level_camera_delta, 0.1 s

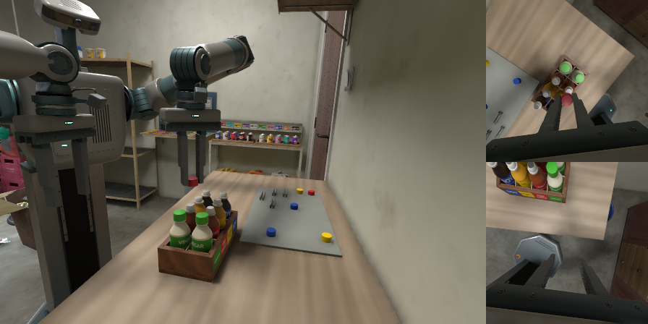R -360 201 471, 0 100 0, -22 0 -98, 60. L -116 181 547, 0 100 0, -84 0 -54, 27. Base. Camera 1180, 1 24 97, 100 -4 0

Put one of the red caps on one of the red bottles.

R500500500 L494515494499500500473 B500500500
